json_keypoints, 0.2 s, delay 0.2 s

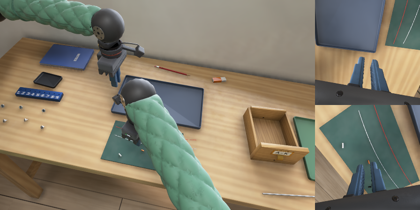R 636 118 70, 0 0 -100, 82 58 0, 14. L 640 321 148, 0 0 -100, -69 -72 0, 14. Camera 498 -210 678, 33 55 -77, 89 -46 5
{"right": {"points": [636.1, 118.3, 190.0, 621.7, 108.7, 70.1, 649.4, 128.2, 69.9]}, "left": {"points": [639.3, 320.7, 268.5, 627.8, 308.6, 148.4, 651.4, 333.3, 148.5]}}

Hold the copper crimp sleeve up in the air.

{"right": {"points": [634.0, 120.1, 174.7, 619.9, 109.7, 54.8, 646.8, 130.5, 54.6]}, "left": {"points": [637.9, 315.8, 269.1, 626.0, 303.8, 149.1, 650.1, 328.0, 149.2]}}
